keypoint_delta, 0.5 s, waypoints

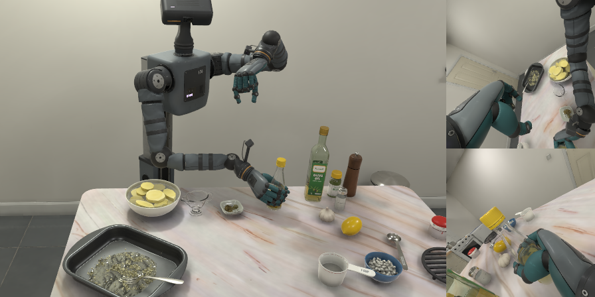R 264 804 1308, 95 31 -1, -1 0 -100, 12, tips 15 32 122, 21 61 123, 4 57 122, -12 68 121, -28 78 109. L 105 497 1372, 9 94 -33, 80 13 58, 32, tips 15 -14 125, 15 -79 126, 6 -44 74, -10 -40 66, -21 -39 59. Camera 889, 3 45 89, 100 -6 0

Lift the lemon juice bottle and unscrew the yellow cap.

R462405496500499487501495511t503524491i499486496m500498500r500499500l501497500 L502533488497500498504502503t500498500i500502500m500500500r500500499l500500500
